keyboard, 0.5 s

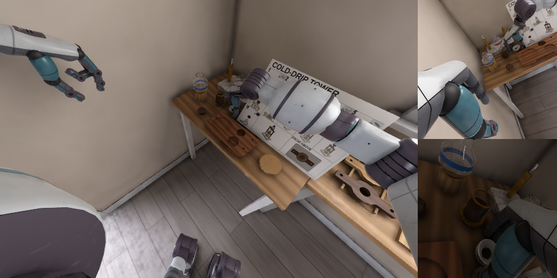R 131 531 549, -1 100 -1, -9 1 100, 69, tips 22 13 153, 30 103 155, 5 103 154. L -354 263 347, 0 100 0, -66 0 -75, 22, tips 21 -29 154, 22 -87 155, 9 -55 93. Base. Camera 556, 0 83 55, 100 0 0

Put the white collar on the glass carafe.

R> f1 x14 thumb 0 8 0 index 0 -8 0 middle 0 -8 0 L> x1
